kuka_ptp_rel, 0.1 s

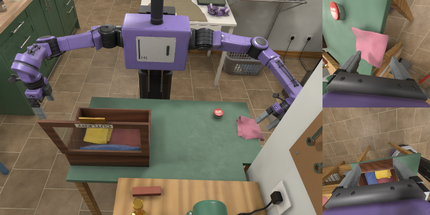R joints 84 72 117 90 -35 -144 -16, 493 -446 224, 0 0 -100, -100 -1 0, 92. L joints 141 96 27 72 -24 -102 7, 401 566 40, 13 -56 -82, 0 83 -56, 84. Torso joints 757. Base. Camera 1131 8 931, -68 2 -73, -1 100 4

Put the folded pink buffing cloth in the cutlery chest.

L: PTP_REL {A1 -7.94, A2 -4.40, A3 -0.57, A4 -3.57, A5 10.87, A6 -0.11, A7 -5.38}
